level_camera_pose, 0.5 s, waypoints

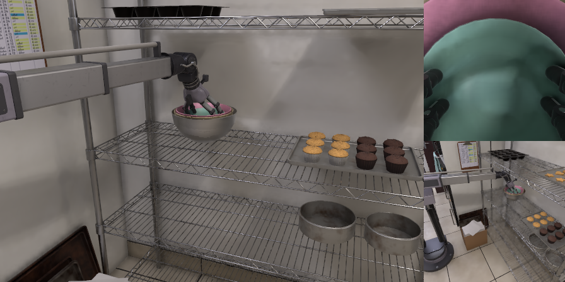R -31 358 1346, 27 87 42, 84 0 -54, 104, tips 18 -60 147, 18 60 147, -18 59 147, -18 -59 147. Camera 448, 0 32 95, 100 1 0
R492590586527587542584500446104t500500500i500500500m500500500r500500500

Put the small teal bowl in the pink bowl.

R492594586527587542584500446126t501487497i500512497m500527490r500478492
